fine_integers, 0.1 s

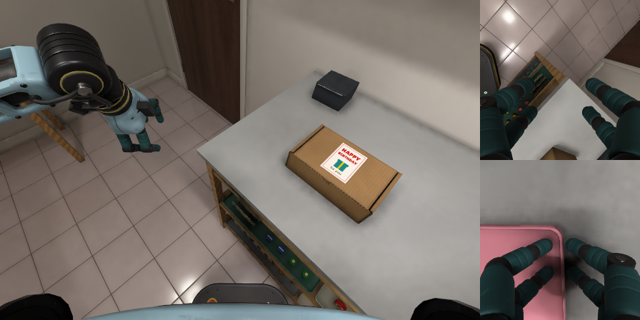R 127 -817 817, -10 -14 -99, 70 69 -17, 13, tips 19 -16 130, 19 14 130, -19 16 130, -19 -15 131. L 450 209 992, 34 0 -94, 94 -1 34, 54, tips 19 35 131, 19 -35 131, -19 -35 131, -19 35 131. Base. Head 1 55. Camera 124 -1 1347, 58 1 -82, 1 -100 0
12682,-81716,81653,-11850,-28555,2564,1336,1853,-1554,12998,1857,1402,12974,-1857,1619,13035,-1857,-1531,13067,45034,20873,99213,20373,20257,3533,5434,1872,3539,13115,1857,-3515,13112,-1857,-3514,13112,-1857,3502,13082,0,0,0,99,9538

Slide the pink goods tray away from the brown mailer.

12727,-81674,81617,-11859,-28561,2540,2034,1852,-1653,12997,1857,1984,13082,-1857,1750,13144,-1857,-1772,13043,45049,20920,99194,20357,20253,3511,5487,1872,3539,13109,1857,-3553,13114,-1857,-3552,13115,-1857,3540,13084,0,-10,7,94,9537
